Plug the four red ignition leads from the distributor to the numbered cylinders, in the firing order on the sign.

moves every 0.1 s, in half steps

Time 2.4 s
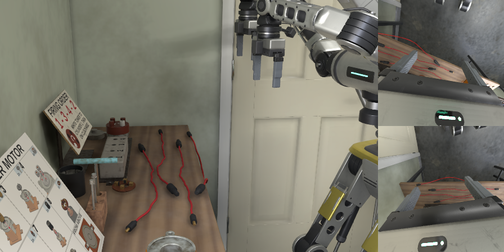C517 R551547616500600500530500405110e602504665 L556556545500600500530500405110e597515487

hold
B503500498
B511500494
B521500488
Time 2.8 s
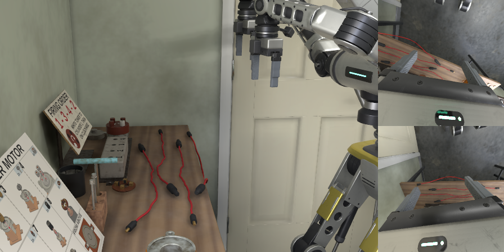C517 R549546616500600500529500404110e601504665 L553555545500600500529500404110e594515487

B532499481
B541499476
B549499471
B556499467
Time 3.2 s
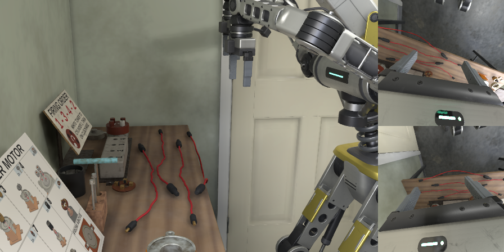C517 R535546619500600500521500402110e592504664 L533556548500600500521500402110e573515487

R499500501 B561498464
B564497462
L500500503 B566497460
L500500503 B567498460
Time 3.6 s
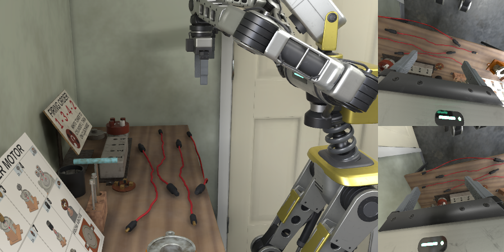C517 R515546626500600500510500400110e577504664 L505556556500600500510500400110e537515490

B565498462
B561498464
B557498466
R503500500 B551498470
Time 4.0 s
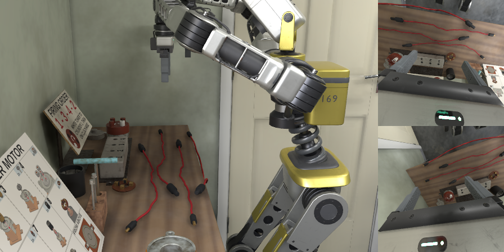C517 R497547635500600500499500400110e562504665 L479556566500600500499500400110e503515497

B543499475
B533499480
B523500485
L503498497 B513500491
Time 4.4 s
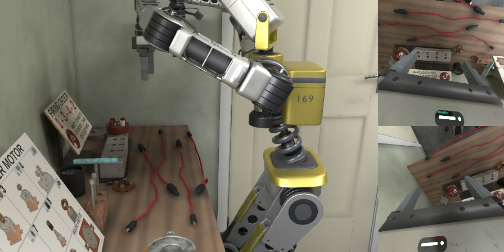C517 R488547640500600500493500400110e554504667 L466556572500600500493500400110e484515503

R501500499
hold
hold
hold
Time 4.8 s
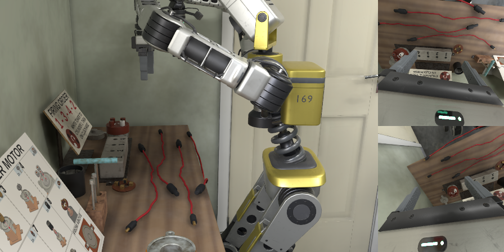C517 R488547640500600500493500400110e554504667 L466556572500600500493500400110e483515503

L499502501
hold
hold
hold
R500508500e500508500 L500508500e500508500
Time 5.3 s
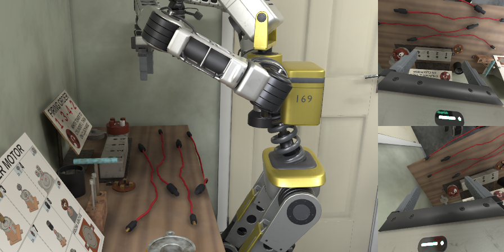C517 R488547640500600500493500400110e554504667 L466556572500600500493500400110e483516503

R500522500e500522500 L500522500e500522500
R500538500e500536500 L500538500e499536499
R500548500e500544503 L500548500e499544499
R500552500e500546503 L500550500e499546499
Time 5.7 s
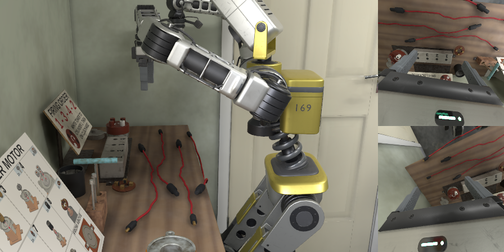C517 R488556640500600500493500400110e554511668 L466565572500600500493500400110e483523503

R500546500e500544500 L500546500e499544499
R500532500e500538497 L499534499e501538501
R500514500e501524496 L500516500e503524503
hold
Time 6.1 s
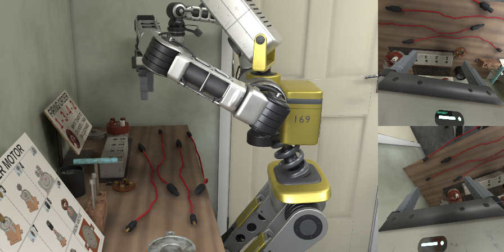C517 R488562640500600500493500400110e554519667 L466571572500600500493500400110e483531503

R500500500
hold
hold
R501504501501504501500 L504504496499494501500
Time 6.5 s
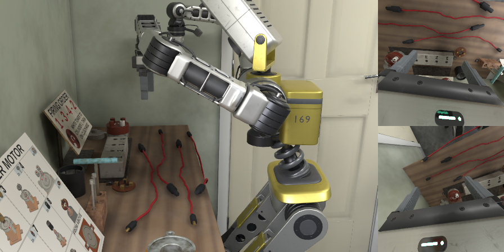C517 R488562640500600500493500400110e554519667 L466571572500600500494500400110e483530503

R504506504501510501500 L511506491496488504500
R506512508503520503500 L522510484495480509500
R509520514505528507500 L530516478494472510500
R511528515505530507500 L535524470491468510500
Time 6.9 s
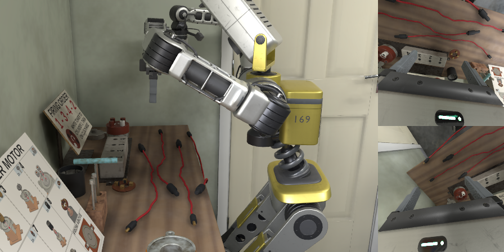C517 R490565642496600503476502403110e556520668 L471574568494600495511496401110e484528500

R511534518505532507460 L536528465489466512460
R510540519505534507460 L536532462491464513460
R510544522507532507460 L539536459491464513460
R510550522507532507460 L540540455489466512460
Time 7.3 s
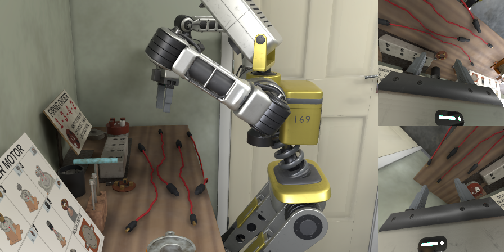C517 R492574646493599509453505412051e561524671 L480581559486598485537491408055e486525496

R511552523505532507465 L538544454489466512465e512484487
R510556525505532507500 L537546452491464513500
R510558525506534505500 L538548451492464512500
R510562525507534507500 L538552451491466510500
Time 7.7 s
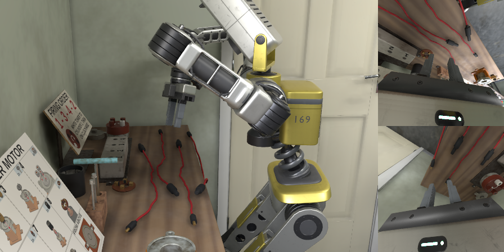C517 R494585651491599514435505425030e564529674 L487590550482595476558490419035e488523493

R510566522506532508500e510512506 L540556452489466512500
R510568522505532507500 L540558455491464513500
R511570523506532505500 L538558454491464513500
R511574523506532505500 L538560457489464512500
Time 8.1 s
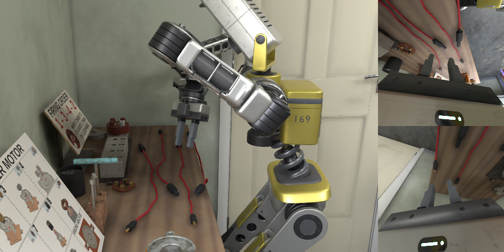C517 R496602657491597522416504446030e565532675 L496605538481591462580492441035e488522496

R511576521506534508500 L539564459489464512500e497506540
R511578518506534508500 L537566464491466513500
R511578515505532507500 L536566468491466513500
R509570514504528504500 L534562474494468510500
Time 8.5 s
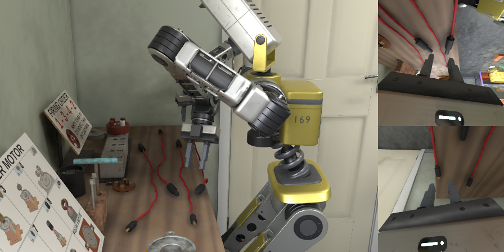C517 R499619660492596527405501468030e561536678 L504619530484586451593497464035e487525507

R509558511504522504500 L529552480495474509500
R505536507503514503500 L519536487495482506500
R501518501501506501500 L510522495497490503500
R500508500 L503510500
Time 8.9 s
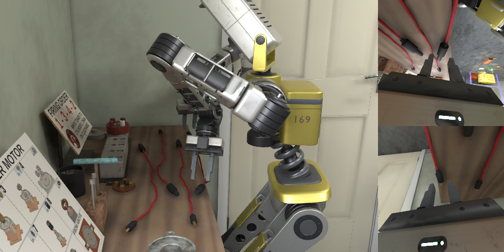C517 R500626662493595530403500477030e558542680 L508626528487584447597500475035e485530514

hold
R500500500 L500500500
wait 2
R500506500504500501500 L499506499496502502500
R501512501510498504500 L500512497489504504500
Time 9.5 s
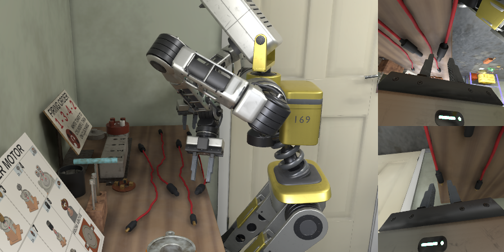C517 R500627662493595531403500477030e557543680 L508627528486583447597500475035e485531515

R500522500517496505500 L500520497482504505500
R500528500522494506500 L498526496478506507500e498540557
R500528500519496506500 L498528496482506505500e494548543
R500522500512498505500 L500524497486504504500e493544529
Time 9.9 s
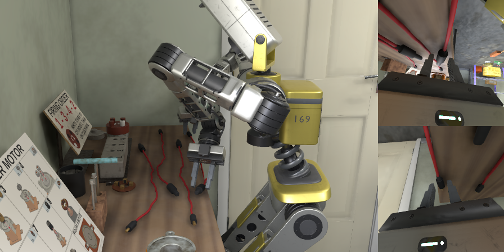C517 R500632662488589544404500473030e554554683 L508632527480574436596500471035e485539526

R501514499506498502500 L500516500e492532512
R500508500e499508501 L500510500e491522498
Le494512495
hold
